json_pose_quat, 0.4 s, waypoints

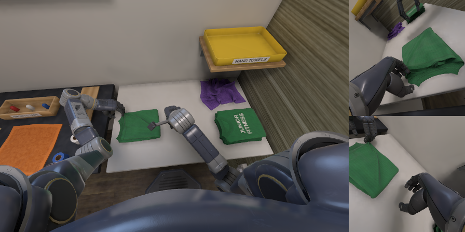R 399 -16 918, 0 0 -100, 98 17 0, 47, tips 15 16 124, 21 78 125, 4 78 125, -13 78 121, -28 80 110. L 508 289 849, 0 -12 -99, -20 97 -12, 37, tips 15 -21 124, 21 -72 125, 4 -73 125, -13 -73 121, -28 -75 109. Base. Head -6 60. Camera 100 -6 1496, 49 -5 -87, -11 -99 0
{"right": {"position": [0.399, -0.016, 0.918], "rotation": [0.001, -0.643, -0.766, 0.000], "gripper": 0.047, "thumb": [0.015, 0.016, 0.124], "index": [0.021, 0.078, 0.125], "middle": [0.004, 0.078, 0.125], "ring": [-0.013, 0.078, 0.121], "little": [-0.028, 0.080, 0.110]}, "left": {"position": [0.508, 0.289, 0.849], "rotation": [0.006, 0.098, -0.993, 0.060], "gripper": 0.037, "thumb": [0.015, -0.021, 0.124], "index": [0.021, -0.072, 0.125], "middle": [0.004, -0.073, 0.125], "ring": [-0.013, -0.073, 0.121], "little": [-0.028, -0.075, 0.109]}, "base": [0.000, 0.000, 0.000], "head": [-0.106, 1.048]}

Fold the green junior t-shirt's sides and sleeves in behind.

{"right": {"position": [0.398, -0.016, 0.918], "thumb": [0.015, 0.015, 0.124], "middle": [0.004, 0.079, 0.125], "ring": [-0.012, 0.077, 0.122], "little": [-0.028, 0.080, 0.109]}, "left": {"position": [0.487, 0.291, 0.893], "rotation": [0.002, 0.242, -0.970, 0.021], "gripper": 0.036}}
